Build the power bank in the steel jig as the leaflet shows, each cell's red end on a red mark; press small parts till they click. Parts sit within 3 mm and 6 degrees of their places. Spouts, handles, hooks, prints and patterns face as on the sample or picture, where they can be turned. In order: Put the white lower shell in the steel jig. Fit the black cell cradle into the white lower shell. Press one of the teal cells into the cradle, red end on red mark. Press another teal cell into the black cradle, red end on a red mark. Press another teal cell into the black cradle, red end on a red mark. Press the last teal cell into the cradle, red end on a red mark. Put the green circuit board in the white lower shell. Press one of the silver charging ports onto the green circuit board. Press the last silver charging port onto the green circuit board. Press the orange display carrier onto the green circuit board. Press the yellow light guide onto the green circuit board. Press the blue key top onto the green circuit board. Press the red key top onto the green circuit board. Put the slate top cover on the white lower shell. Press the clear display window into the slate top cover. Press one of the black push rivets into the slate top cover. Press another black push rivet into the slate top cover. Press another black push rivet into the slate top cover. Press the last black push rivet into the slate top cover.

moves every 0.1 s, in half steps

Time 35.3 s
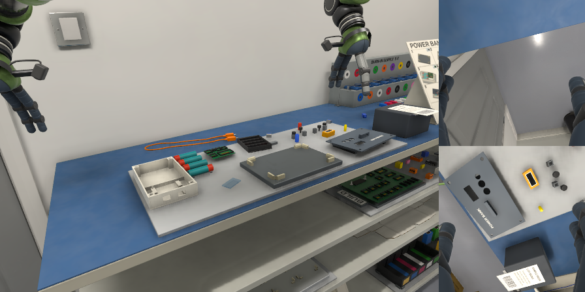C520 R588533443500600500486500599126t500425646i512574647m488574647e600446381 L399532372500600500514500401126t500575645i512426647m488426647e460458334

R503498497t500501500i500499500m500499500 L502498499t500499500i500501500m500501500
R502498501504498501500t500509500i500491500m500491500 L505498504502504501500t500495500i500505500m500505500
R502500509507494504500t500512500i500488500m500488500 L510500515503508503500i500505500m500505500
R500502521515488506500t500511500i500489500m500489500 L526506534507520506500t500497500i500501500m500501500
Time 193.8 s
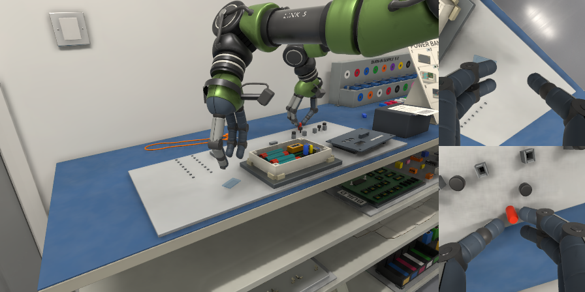C520 R563565474482598505406484469016t500483645i512516647m488516646e617476412 L499549371500600500456500410034t500526645i512475647m488475646e563486321

hold
hold
Rt500505500i500494500m500496500
hold
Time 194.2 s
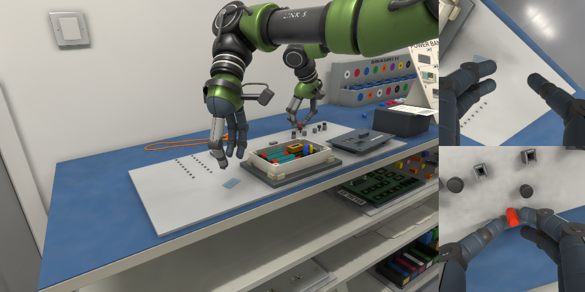C520 R563566474481598505406484469016t500483645i512516647m488516646e617476413 L499549371500600500456500410034t500526645i512475647m488475646e563486321

Ri500494500m500496500
Rt500505500i500494499m500496500
Rt500499500i500499499m500496500 L501498498
Rt500499500m500496500
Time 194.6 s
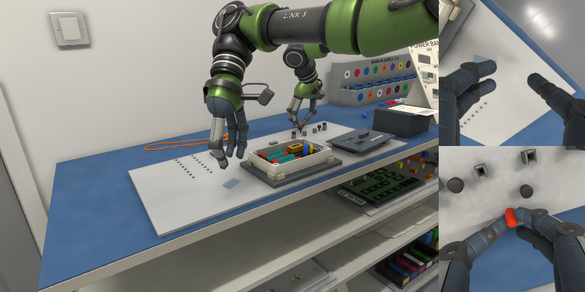C520 R563566474481598505406484469006t500488646i512511647m488511646e617476413 L499549371500600500456500410034t500526645i512475647m488475646e563486321

Rm500495500
Rm500495500
Rm500495500
Rt500504498i500498499m500499499
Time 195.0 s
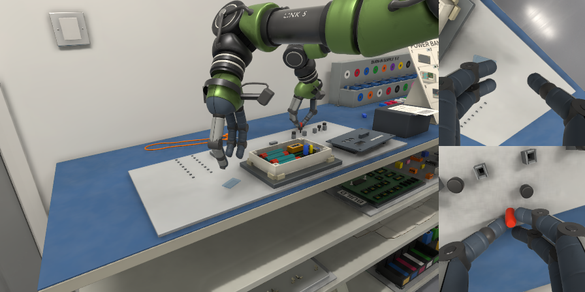C520 R563566474481598505406484469005t500486646i512511646m488506647e617476413 L499548371500600500456500410034t500526645i512475647m488475646e563486321

Rt500507497i500495498m500498498
Rt500509497i500493498m500497498
hold
Rt500505498i500492497
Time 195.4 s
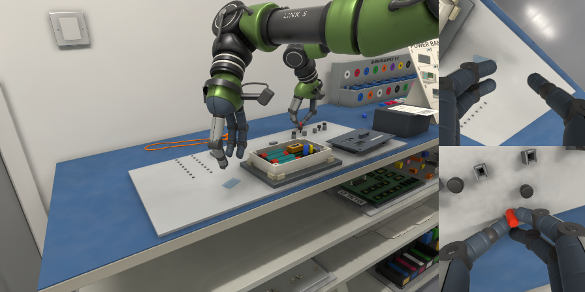C520 R563566474481598505406484469000t500490644i512512647m488503645e617476413 L499548371500600500456500410034t500526645i512475647m488475646e563486321

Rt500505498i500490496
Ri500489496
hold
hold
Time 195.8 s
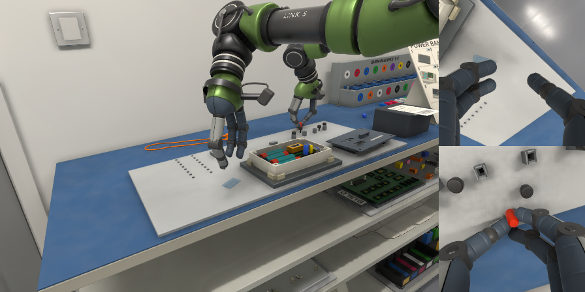C520 R563566474481598505406484469000t500490644i512512647m488502644e617476413 L499548371500600500456500410034t500526645i512475647m488475646e563486321

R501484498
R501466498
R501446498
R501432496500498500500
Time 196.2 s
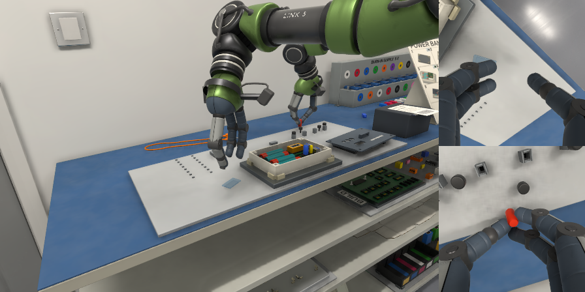C520 R563562474481598505406484469000t500490644i512512647m488502644e618477411 L499548371500600500456500410034t500526645i512475647m488475646e563486321

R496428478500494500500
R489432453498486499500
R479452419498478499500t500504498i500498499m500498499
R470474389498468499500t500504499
